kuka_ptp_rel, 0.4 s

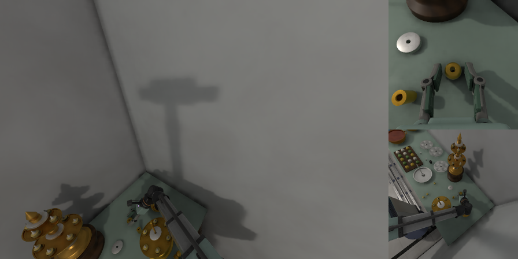R joints -70 72 126 126 53 -70 83, 129 728 26, -66 39 -64, 51 86 0, 42. Torso joints 699. Base. Camera 31 216 909, 71 43 -56, 52 -85 0

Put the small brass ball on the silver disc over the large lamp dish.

PTP_REL {A1 0.00, A2 -0.07, A3 0.2, A4 0.2, A5 0.02, A6 0.05, A7 -0.06}
